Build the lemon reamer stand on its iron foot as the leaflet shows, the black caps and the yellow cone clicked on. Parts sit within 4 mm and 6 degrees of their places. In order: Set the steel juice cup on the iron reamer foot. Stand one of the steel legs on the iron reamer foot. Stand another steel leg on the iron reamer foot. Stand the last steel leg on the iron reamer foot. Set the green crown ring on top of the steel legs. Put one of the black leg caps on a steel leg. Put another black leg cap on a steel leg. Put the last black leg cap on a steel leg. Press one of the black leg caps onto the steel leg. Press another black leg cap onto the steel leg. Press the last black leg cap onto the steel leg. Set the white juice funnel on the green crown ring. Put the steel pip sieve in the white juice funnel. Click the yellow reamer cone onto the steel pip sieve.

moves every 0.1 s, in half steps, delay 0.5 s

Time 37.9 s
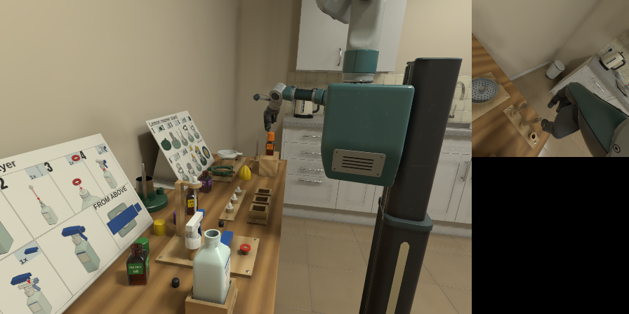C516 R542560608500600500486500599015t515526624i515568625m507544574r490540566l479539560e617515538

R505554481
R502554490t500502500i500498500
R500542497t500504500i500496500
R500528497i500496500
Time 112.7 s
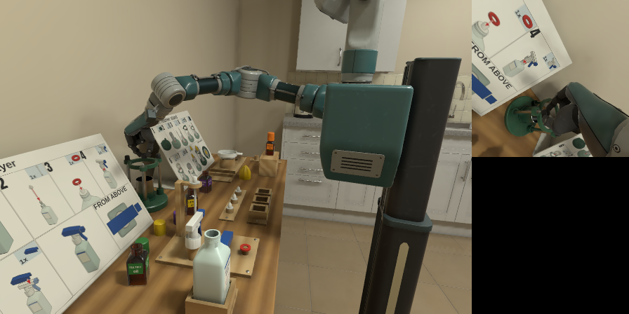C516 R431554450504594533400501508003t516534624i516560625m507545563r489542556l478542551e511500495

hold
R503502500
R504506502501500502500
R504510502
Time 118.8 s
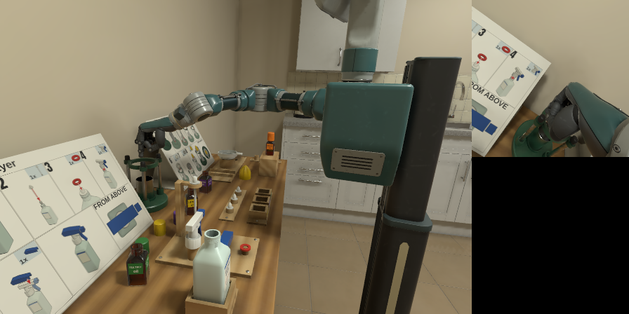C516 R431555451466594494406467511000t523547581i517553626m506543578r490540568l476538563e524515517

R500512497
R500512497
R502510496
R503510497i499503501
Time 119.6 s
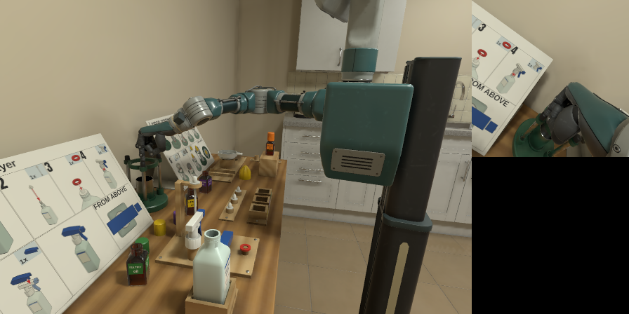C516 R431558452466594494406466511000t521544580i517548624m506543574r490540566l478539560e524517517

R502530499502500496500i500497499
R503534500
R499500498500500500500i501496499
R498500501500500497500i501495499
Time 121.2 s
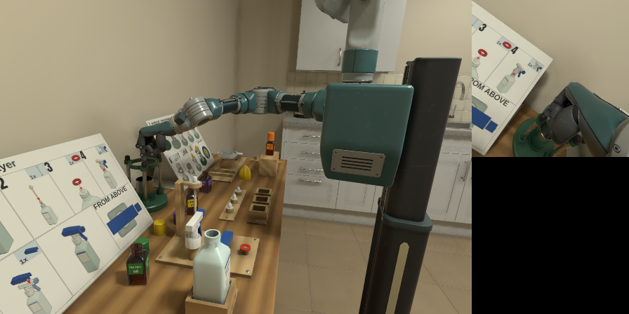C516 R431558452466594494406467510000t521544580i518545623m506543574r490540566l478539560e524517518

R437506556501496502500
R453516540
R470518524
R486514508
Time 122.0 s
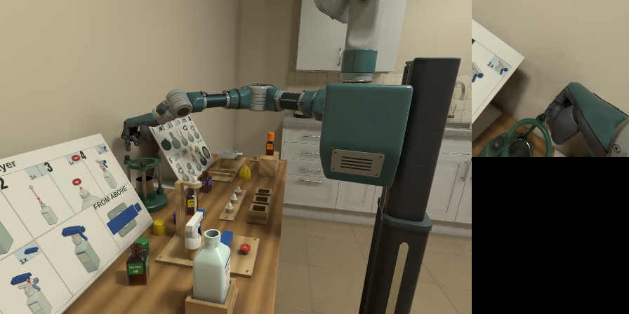C516 R413555467467594493406467507000t521544580i517548624m506543574r490540566l478539560e523514516

R502502496500498500500
R502506496
R502508499
R502510499
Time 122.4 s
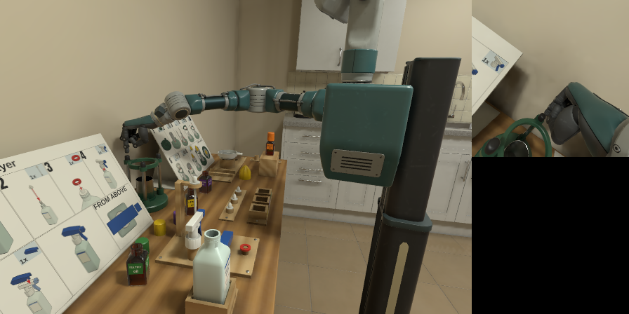C516 R412556468466594493406467507000t521544580i517548624m506543574r490540566l478539560e522515516

R503510497
R503510495
R503512497i500501500
R503516497
R502520499i500501501
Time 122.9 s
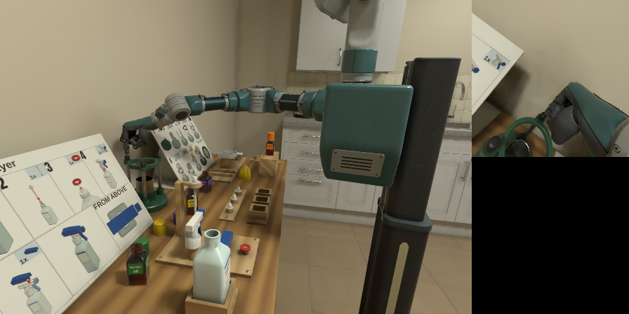C516 R412558468467594493406467506000t521544580i517548624m506543574r490540566l478539560e523516516

R503524497i499503501
R503528497i501496499
R503530497
R502534499i501491497
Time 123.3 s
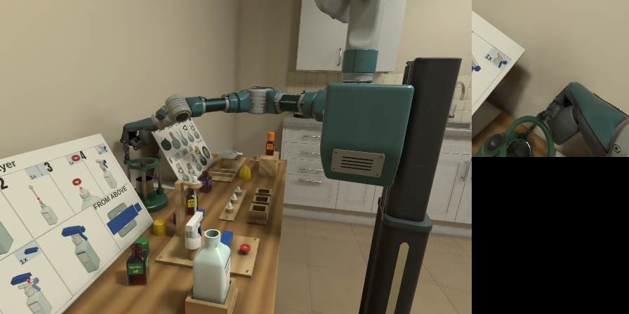C516 R413559468466594492406466506000t521544580i517549625m506543574r490540566l478539560e523517516

R499500498500500500500
R499500498500500497500i501492497
hold
Ri501496499
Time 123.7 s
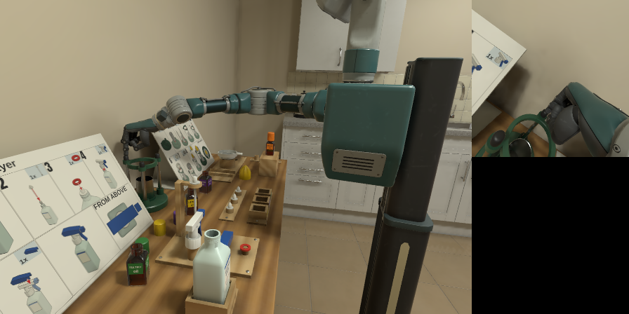C516 R413559468465593492406465506000t521544580i517553626m506543574r490540566l478539560e523518516

hold
hold
R500494497500500497500i500500499
R503484497
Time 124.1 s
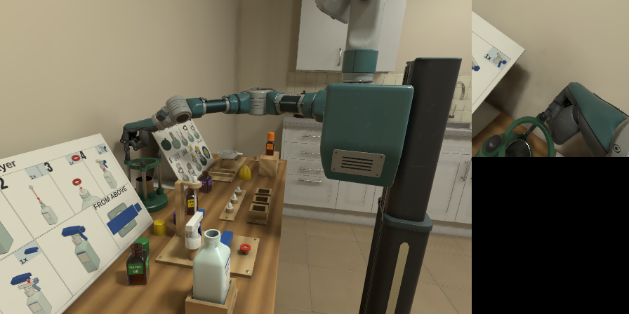C516 R412559468465593492406465506000t521544580i518546624m506543574r490540566l478539560e523518516

R517474502502502499500i499502501
R538468508i499501501
R562476517500504500500
R577486523500504500500i500501500e550490547
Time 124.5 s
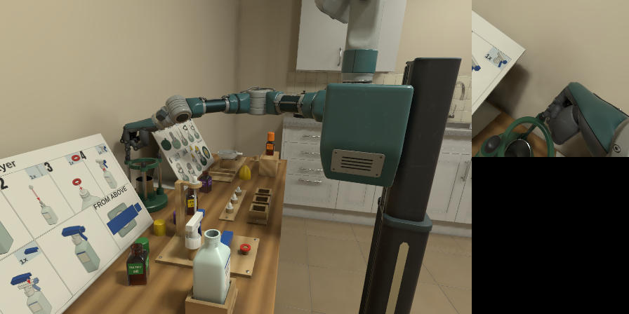C516 R412559468465593492406466506000t521544580i518545624m506543574r490540566l478539560e523518516

R584502525500506500500e561496551
R580510523
R561520515500504497500i500502501
R536516507t500501500i500502501
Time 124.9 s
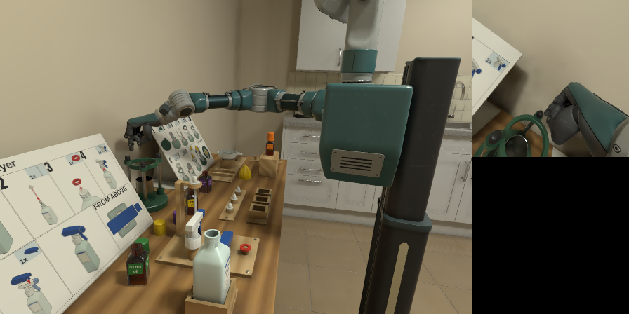C516 R417554470466594493406467507000t521544580i517546624m506543574r490540566l478539560e525516518

R517514499
Ri499502501
R502500499500502500500
hold
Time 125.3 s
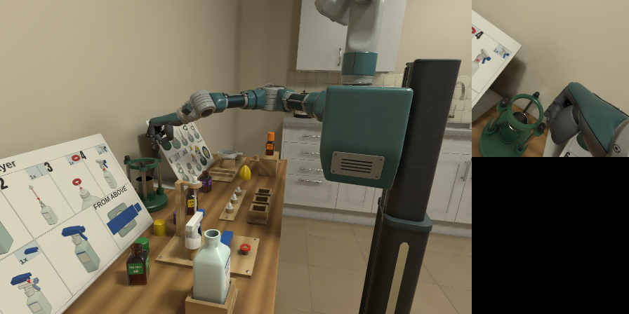C516 R433555475465594494406466510000t521543580i518545623m506543574r490540566l478539560e537515528

Ri500501500
hold
hold
R499502498
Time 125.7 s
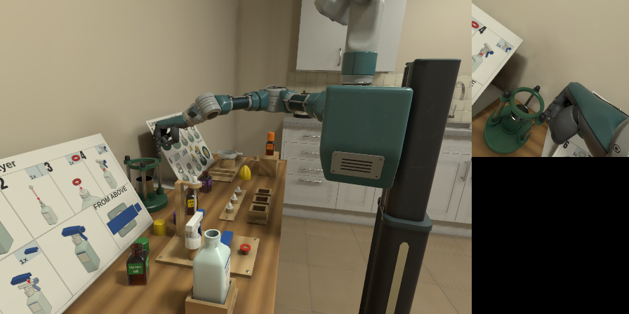C516 R436557476466594494406467511000t521544580i517547624m506543574r490540566l478539560e540516530

R497506497i500502501
R500510497
R502510496
R503510497
R503512497
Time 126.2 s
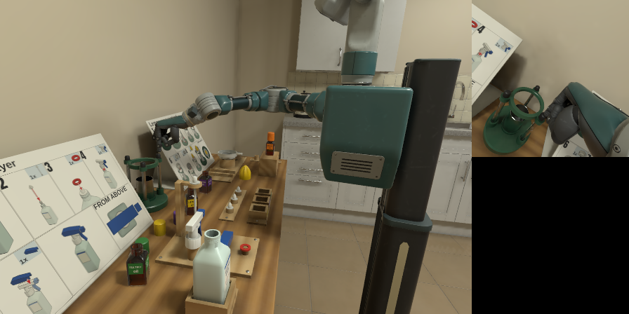C516 R436557476466594495406467512000t521544580i518546624m506543574r490540566l478539560e540517530

R502516499i499500500
R502520499
R502524499
R503526497
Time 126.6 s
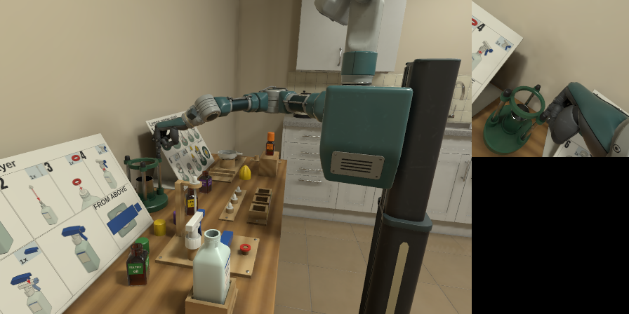C516 R436558476466594495406467512000t521544580i518548624m506543574r490540566l478539560e540518530

R503530497i500498499
R504534499
R499500498500500500500
R497500500500500497500i501495498
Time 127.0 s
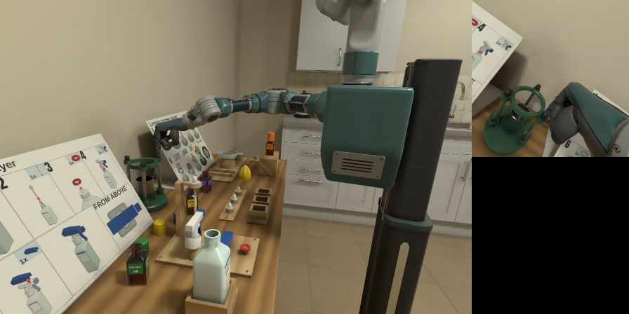C516 R436559476465593495407466512000t521544580i517549625m506543574r490540566l478539560e540518530

R496502498i501495499
R503502497500500497500i500501501
hold
R503502497i500498499
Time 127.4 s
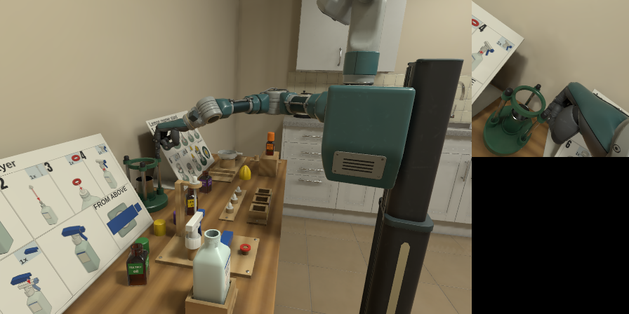C516 R436559476464593495407464512000t521544580i517551626m506543574r490540566l478539560e540519530

R500500497i500498499
R500492497500500497500
R500482497502500496500
R499470498503500487500
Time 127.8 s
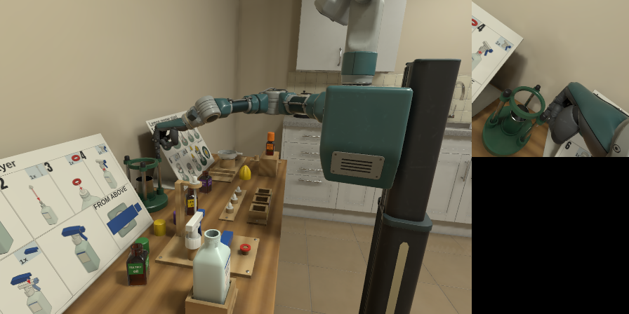C516 R436559476465593494407466512000t521544580i517548624m506543574r490540566l478539560e540519530

R497462497504500476500
R495460497506502469500
R495466494506500467500
R495474497505500468500
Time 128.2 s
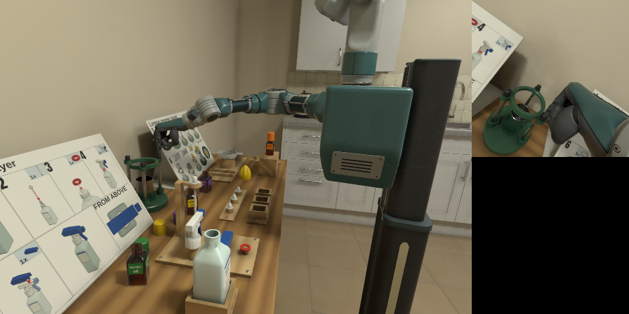C516 R436559476466594494406467512000t521544580i518545624m506543574r490540566l478539560e540518530

R496480498505500471500e469464468
R500488497502500480500e481478479
hold
hold
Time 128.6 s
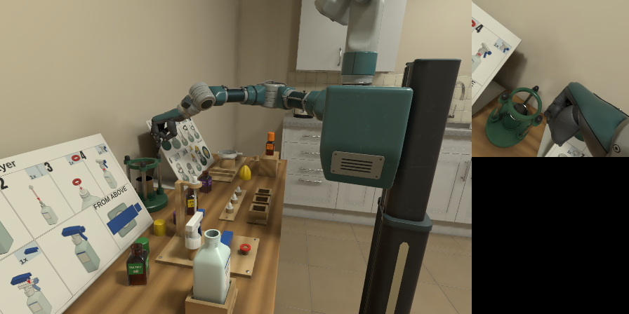C516 R436552476479598497403480511000t521544580i518545623m506543574r490540566l478539560e536511527

hold
Ri500502501
Rt500500507i499511503m500500504
Rt498493529i499528506m499502521
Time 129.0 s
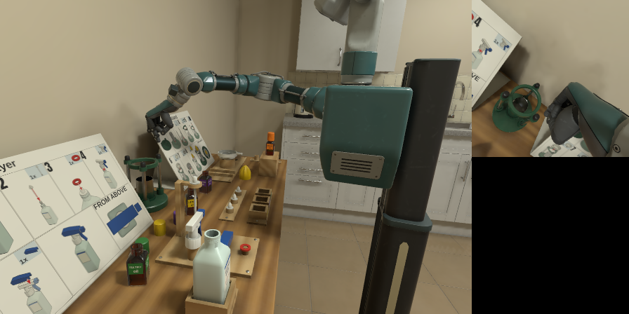C516 R435548476499600500401499511000t521544580i518545623m506543574r490540566l478539560e530504521

Rt496469542i502541504m498524542
Rt495451534i505549499m500555544l501500500
Rt496453514m501553527
Rt499473501i505520496m502538508
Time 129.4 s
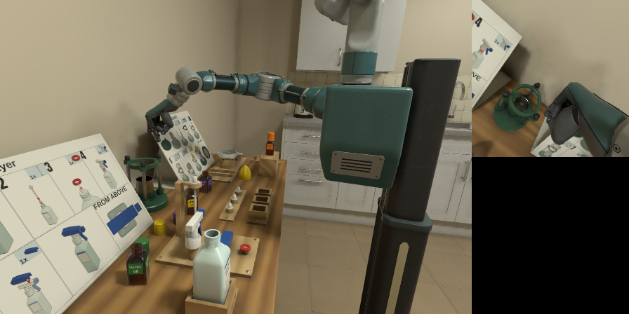C516 R436548476500600500401500511000t521544580i518545624m506543574r490540566l478539560e530504521

Rt500488498m501517500
hold
hold
hold
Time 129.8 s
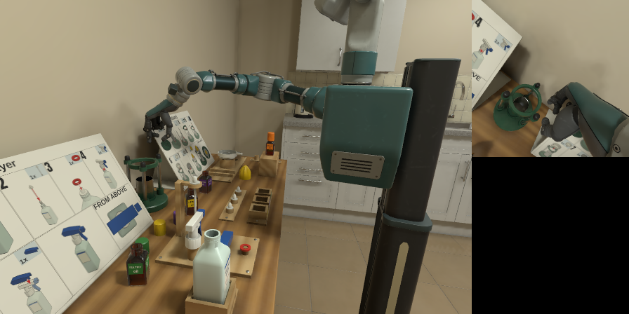C516 R436548476500600500401500511045t517517623i519586629m504567618r490540566l478539560e530504521

R511488517502504499500
R526480538502510499500
R541486564500514500500
R551506579500514500500
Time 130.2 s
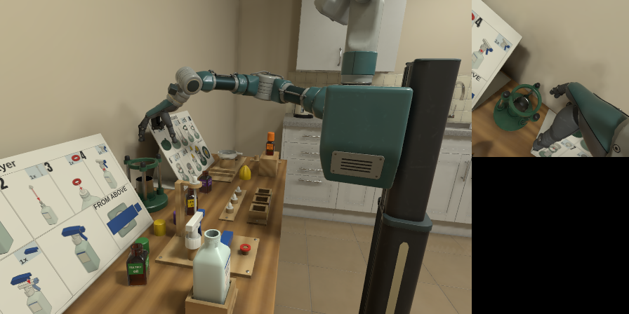C516 R436548476500600500401500511096t515489623i524606624m506606626r490540566l479539560e530504521

R557520590500516500500e570512549
R557524590500516500500e572512545
R556524589500516500500e570514539
R556526589502516499500e569518534
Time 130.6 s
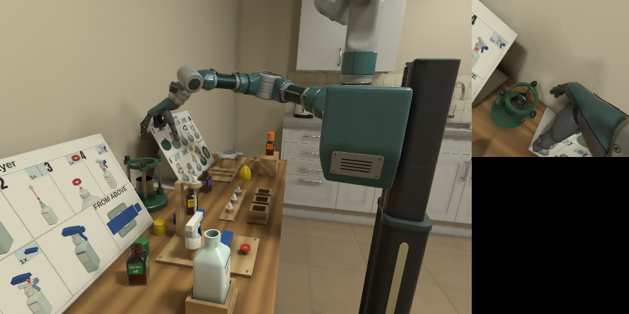C516 R438546480500600500401500514096t516488623i524606624m506606626r490540566l479539560e532503523

R556526589502516499500e568518530
R556524589500516500500e571520528
R556524589500516500500e570520523
R556524591500516500500e569516519
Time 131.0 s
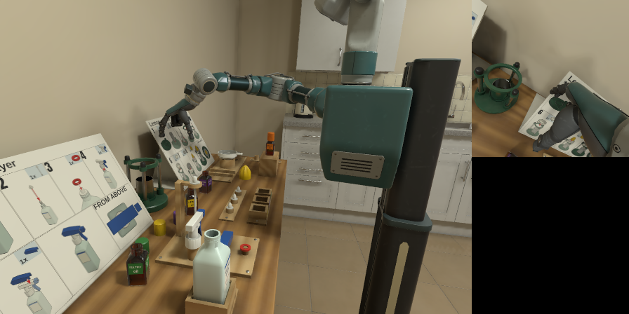C516 R448549498500600500403500525096t516488623i524606624m506606626r490540566l479539560e546505533

R557524590502516499500
R557524590502516499500
R556524589500516500500
R556524589500516500500
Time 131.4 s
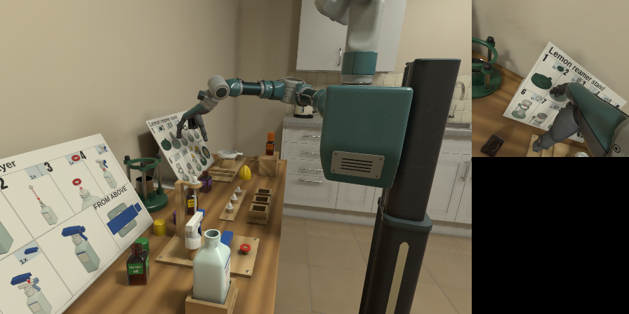C516 R459555517500600500406500535096t516488623i524606624m506606626r490540566l479539560e561509540

R556522589500516500500
R557524590502516499500
R556526589502516499500
R553530585503516500500
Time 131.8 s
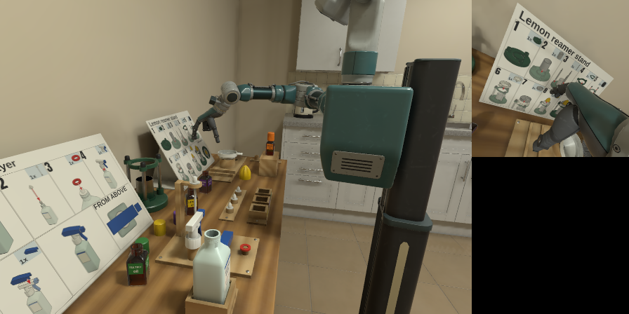C516 R471560536500600500411500546096t516488623i524606624m506606626r490540566l479539560e575512543

R545532572501514502500e530504496
R534536552500510500500
R519532526500506500500
R508526509500504500500
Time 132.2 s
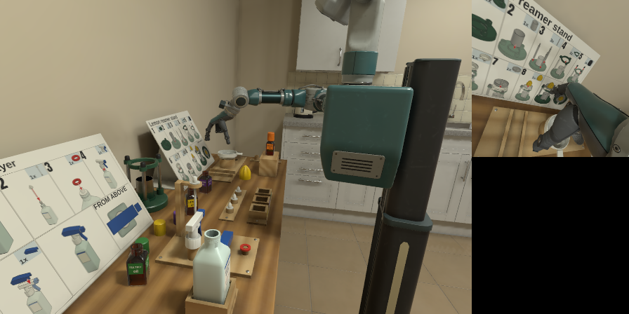C516 R482565555500600500417500555096t516488623i524606624m506606626r490540566l479539560e586515544

R502512499
R500502497
hold
hold
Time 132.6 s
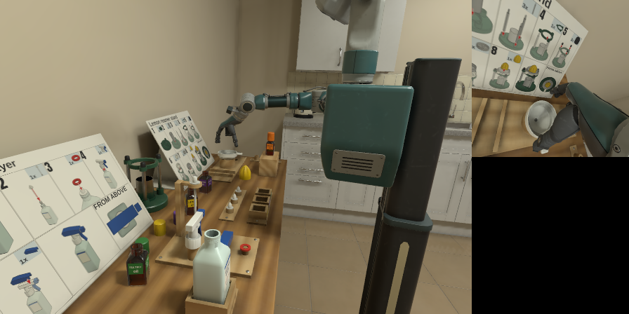C516 R491572570500600500422500563096t516488623i524606624m506606626r490540566l479539560e593516544

hold
hold
hold
hold
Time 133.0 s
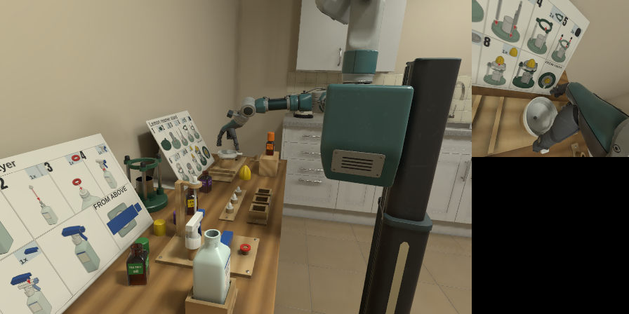C516 R491575572500600500424500564096t516488623i524606624m506606626r490540566l479539560e593517544

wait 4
R501520502503500500500
R501540504503498500500t499508502i500493502m500497500
R500542503t499510502i500491502m500495500
R500526500t500508501i500492501
R502512496t500504500i500501500m500496500
Rt500499500i500501500m500496500
Rm500496499
Rt500506501i499496501m500499500
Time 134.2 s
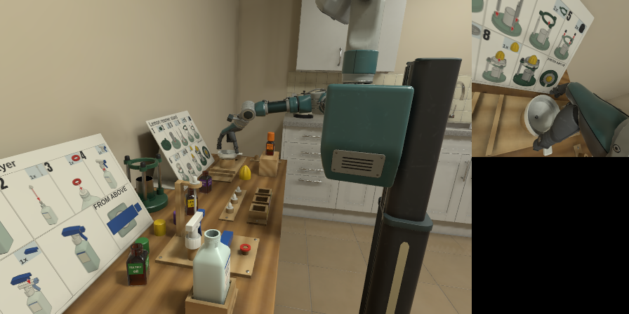C516 R491581572500600501423500564096t515492624i524602625m506605626r490540566l479539560e592518544

Rt501514502i499493502m500496501r500500497l500500498
Rt501520502i499490502m500492501l501500497
Ri500489502m500490501r500500497
Rt500518501r500500497l501501497
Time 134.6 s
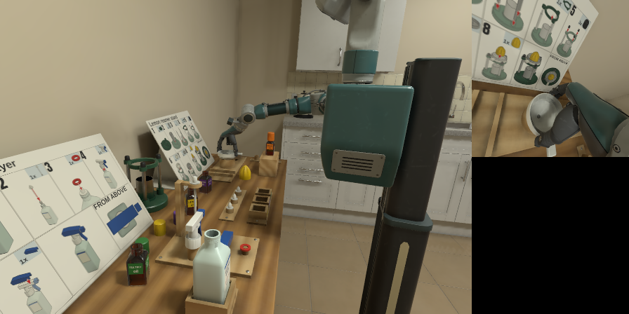C516 R491583572500600501423499564092t515494624i524602625m506601625r490540566l479539560e592519544

Rm500491500r500500497
Rr500500497l500500498
R500494497r500500497l500500498
R500470497
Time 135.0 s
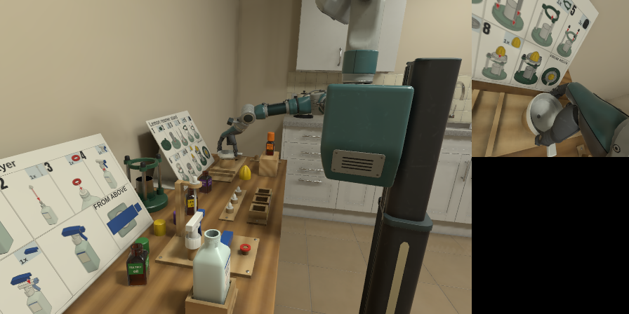C516 R491583572500600501423499564088t515497625i524600626m506600626r490540563l479539557e592519544

R499444496r500501497l500501498
R494424487
R486422473
R469426448500502500500t502519501r500501499l500501499
R454438424e462480500
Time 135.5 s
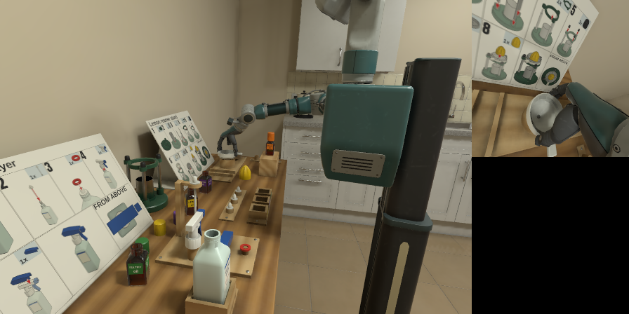C516 R491583572500600501423500564088t514496624i524600626m506599625r490540560l479539554e592519544

R446448407e449476500
R445452406500502500500r499501499l500501499e442476498
R445456406
R443458404
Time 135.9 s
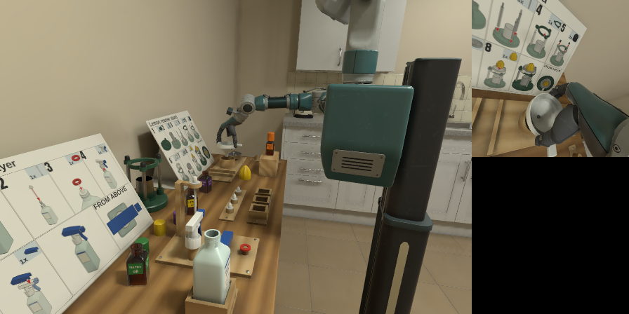C516 R490570570500600501423499564088t514496624i524600626m506599625r490541557l478540552e592517544

R442462403499502498500
R442464403
R442466403e418474478
R444466401500502500500e420474474
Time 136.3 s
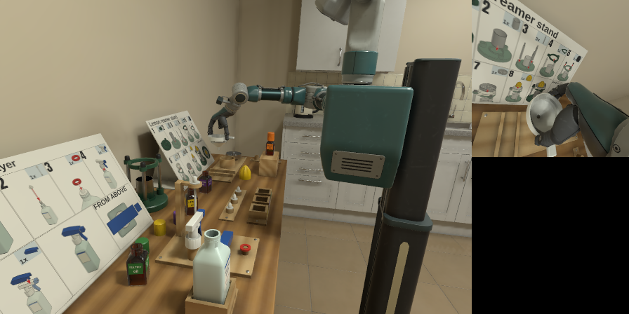C516 R480559554500600501424499565088t515497624i524600626m506599625r490542556l478542551e583513544

R444468401e418474468
R441472401t500519502i499490502r500501500e415476461
R441474401498502501500
R442476400
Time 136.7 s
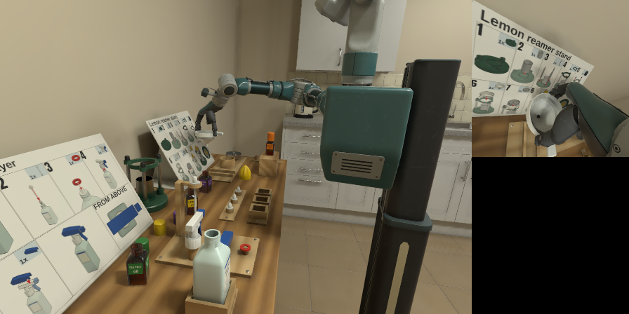C516 R468551535500600501425500566088t515497624i524600626m506599625r490542556l478542551e568509541

R443480400
R441482401501502502500e417484436
R441484401e419482429
R441486398e423486423
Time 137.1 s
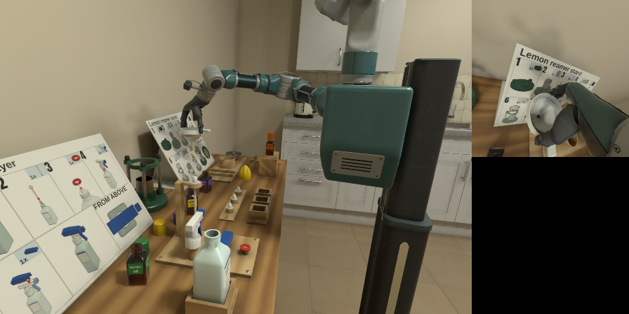C516 R456545515500600501426500567088t515496624i524600626m506599625r490542556l478542551e550503535

R441490398500502500500e425494417
R443498400e430500413
R447516409e439508418
R456540423501502502500e452520431
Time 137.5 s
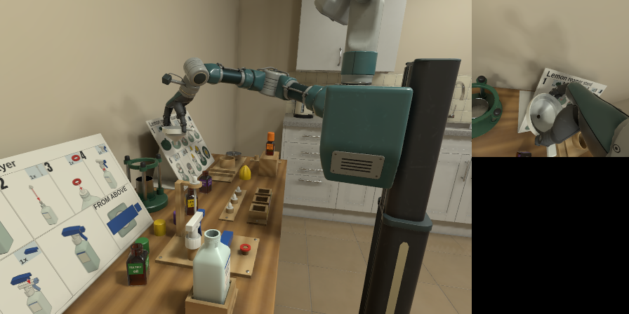C516 R444541495500600500427500568088t515496625i524600626m506599625r490543556l478542551e533500523

R474562454e470530460
R491570482
R503556500
R503536500
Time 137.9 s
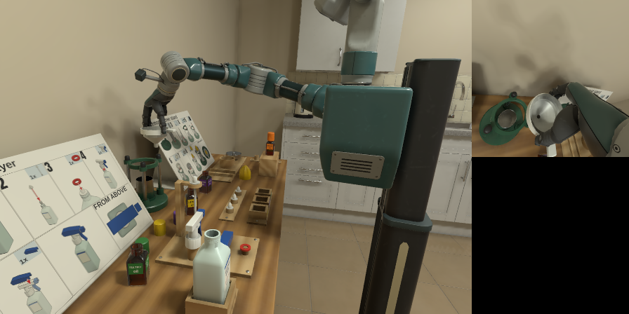C516 R432539475500600500428500569088t515496625i524600626m506599625r490543556l478542551e518497507

R503516497
hold
hold
hold
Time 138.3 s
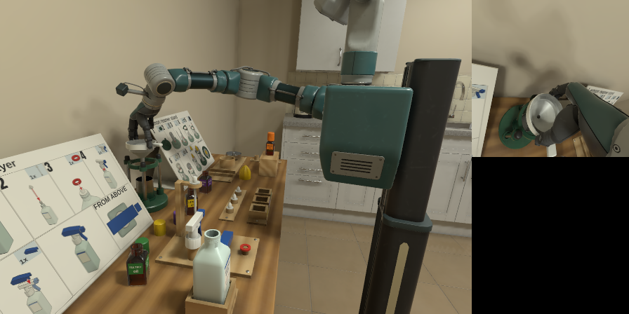C516 R426550464500600501428499570088t515496625i524600626m506599625r490543556l478542551e512502497

hold
R502500499
R502506496
R502510496503500500500
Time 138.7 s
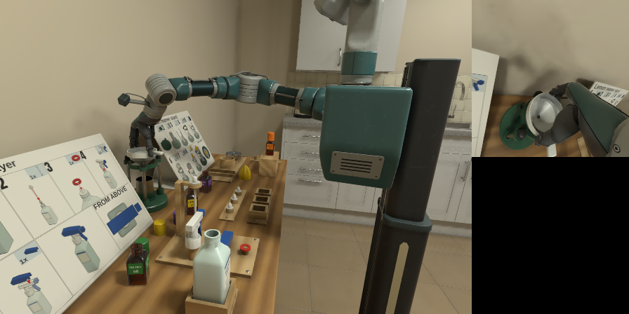C516 R426555464500600501428499570088t515496625i524600626m506599625r490543556l478542551e511505498

R502512496
R502510496
R503510497
R502508499
R502510499
R500510497
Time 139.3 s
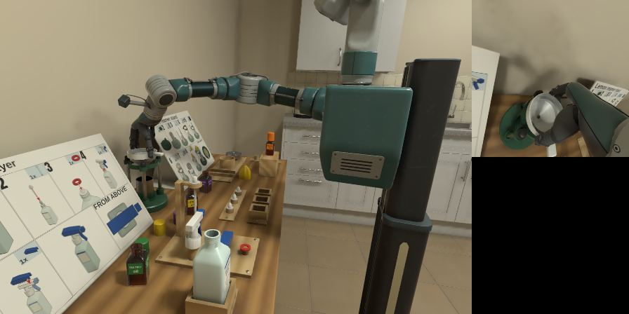C516 R426557464500600501428499570088t515496625i524600626m506599625r490543556l478542551e511506498

R502510496
R502510496
R502510499
R502508499
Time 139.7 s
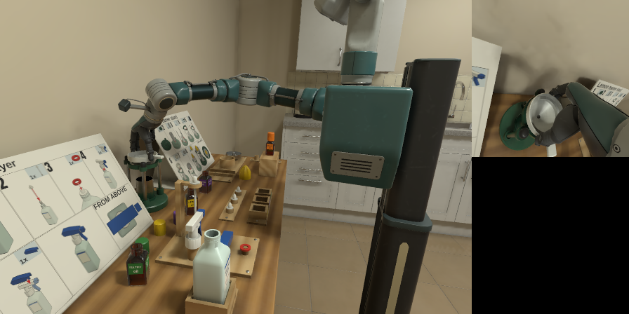C516 R426559465499600502428498570088t515496625i524600626m506599625r490543556l478542551e511507498

hold
R500500497
hold
hold
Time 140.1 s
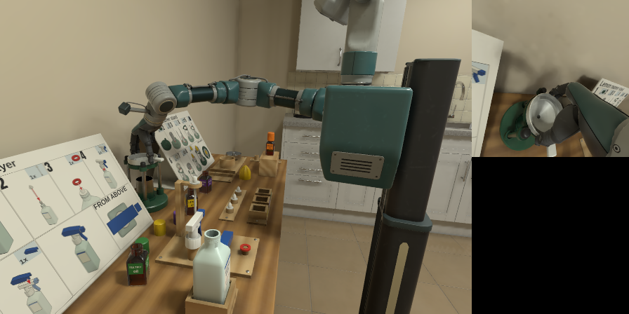C516 R426561464500600502428498570088t515496625i524600626m506599625r490543556l478542551e511508498

hold
hold
hold
R503498497t500518501i499491501m500493500
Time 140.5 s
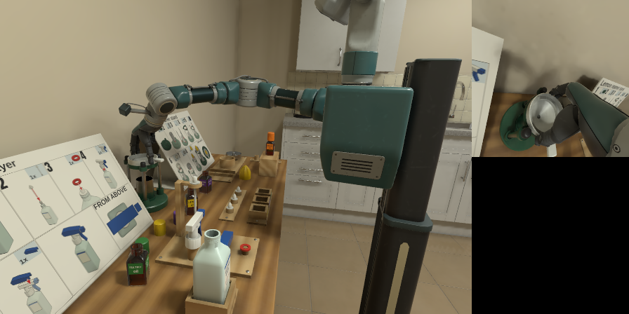C516 R426561464499600502428498570088t515496625i524600626m506599625r490543556l478542551e511508498

Rt500508501i500496501m500497500
R502496499t500499500i500501500m500501500
hold
Rt500498500i500501500m500501500
Rt500499500i500502500m500502500
Rt500497500i500503499m500504500
Rt501495499i500503499m500505500r500498504l501498503
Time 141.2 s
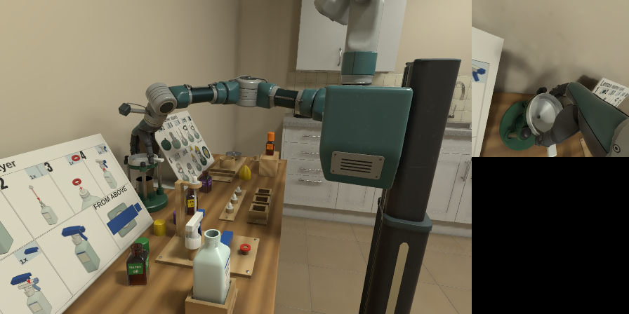C516 R426561464500600502428498570089t515496624i524601625m506600625r490543556l478542551e511508498

Rr500499504l501497504
Rr500498507l500499504
Rl500499502
Rt500499500i499500500r500500503l500500502
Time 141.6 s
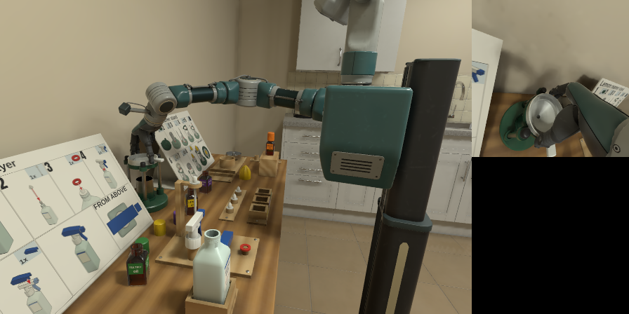C516 R426561465500600502428498570094t514493624i524603625m506602625r490543556l478542551e511508498

R503484497r500500502
R506458501500502500500r500500502l501500502
R521448519t500505501i500491501m500494500r500499502l501499503
R546466550500504500500t500511501i500485501m500489500
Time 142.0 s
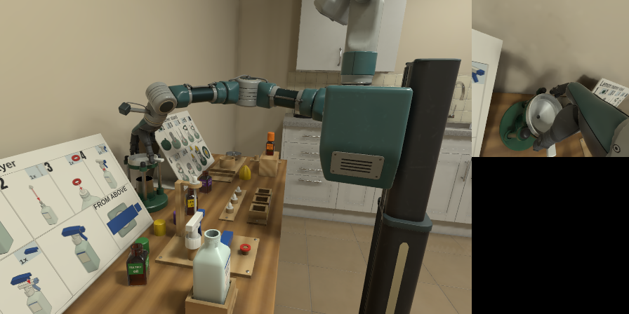C516 R426561465499600502428498570096t515489623i524606624m506606625r490541562l478540555e511508498

R566490575500506500500t500514501i500486500m500488500r500500501e551492577
R575508586500508500500t500511501i500489500m500488500e561500582
R575516586499508498500i500488500m500488500e567506580
R573520585499508498500i500487500m500488500e570510574
